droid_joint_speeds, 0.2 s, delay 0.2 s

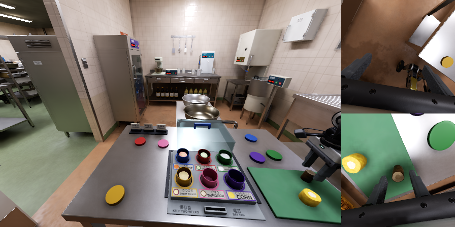R joints 76 88 -77 88 -90 89 -68, 371 -536 63, 1 0 -100, 93 -37 0, 47. L joints 107 94 -75 118 -81 112 41, 307 428 219, 14 4 -99, 26 -96 -1, 110. Torso joints 377. Base. Camera 131 -6 431, 89 -6 -45, -7 -100 0

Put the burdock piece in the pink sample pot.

[-0.01, 0.00, 0.00, 0.00, 0.00, -0.01, 0.00, 0.57, 0.00, 0.00, 0.00, 0.00, 0.00, 0.00, 0.00, 0.00, 0.000, 0.000, 0.000, 0.00]
